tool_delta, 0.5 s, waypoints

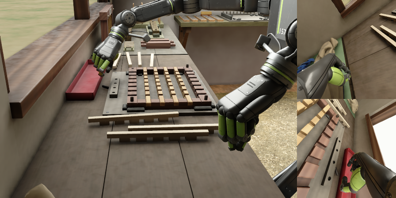R -167 340 1131, -34 94 11, -28 1 -96, 21, tips 16 21 107, 17 71 108, 7 43 74, -10 40 66, -21 39 59. L 158 293 522, 1 100 1, 98 -1 21, 0, tips 14 -38 123, 19 -49 125, 6 -44 68, -10 -41 60, -21 -40 55. Base. Camera 378, 0 36 93, 100 1 0

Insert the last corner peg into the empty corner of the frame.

R500503505492493481492t501507499i501493499m500500499r500500499l500501500 L500500500t501497499i500498500m500500500r500500500l500500500 B500500500
